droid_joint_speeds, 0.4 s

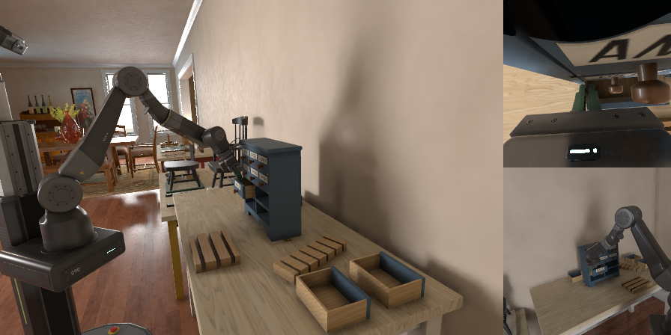R joints -59 43 78 -14 34 28, 476 506 942, 34 30 -89, 65 -76 0, 5. Torso joints 431. Base. Camera 975 -555 1252, -38 90 -21, 93 38 -4

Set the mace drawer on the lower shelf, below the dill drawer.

[0.00, 0.01, -0.01, 0.01, 0.01, -0.01, 0.72, 0.000, 0.000, 0.000, 0.000]
